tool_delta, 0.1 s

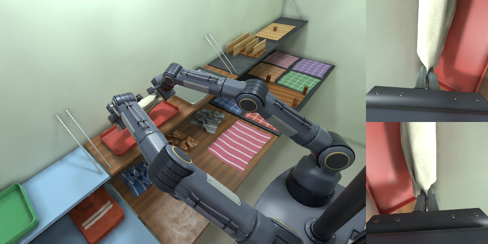R -184 578 816, -48 75 46, -54 -66 52, 4. L -346 577 649, -48 75 46, 54 66 -52, 3. Base. Camera 1013, -7 69 73, 100 10 0

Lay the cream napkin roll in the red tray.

R500501519500500500496 L500499519500500500497 B500500500
